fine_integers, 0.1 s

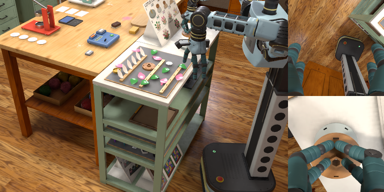R 363 -457 976, 5 5 -100, 72 -70 0, 0, tips 19 -10 128, 19 6 126, -19 17 130, -19 -17 130. L 430 348 1190, 0 0 -100, 24 -97 0, 112, tips 19 66 131, 19 -66 131, -19 -66 131, -19 66 131. Base. Camera 632 1559 1918, 0 -81 -59, -100 -2 3
36350,-45683,97639,-28652,-12147,-1033,0,1857,-1018,12769,1857,564,12612,-1857,1721,13038,-1857,-1708,13041,43044,34810,118997,31144,3860,-16,11170,1857,6609,13105,1857,-6614,13101,-1857,-6614,13101,-1857,6611,13102,0,0,0

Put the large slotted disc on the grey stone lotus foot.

36238,-45960,96776,-28694,-12118,-1008,0,1857,-996,12759,1857,485,12553,-1857,450,12569,-1857,-484,12582,43069,34823,118979,31133,3858,-15,11170,1857,6611,13104,1857,-6614,13101,-1857,-6613,13101,-1857,6614,13101,-10,-2,0
